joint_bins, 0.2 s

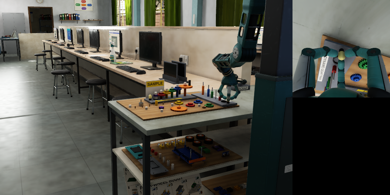R joints 11 6 76 -40 -83 -87, 390 -133 813, 0 0 -100, 15 99 0, 21, tips 0 -19 136, 16 9 136, -17 10 136. Torso joints 813. Base. Camera -960 968 1241, 89 -38 -24, -40 -92 0

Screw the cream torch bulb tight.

134 112 147 141 180 52 25 128 132 129 125 126 128 132 127 128 128 128 128 128
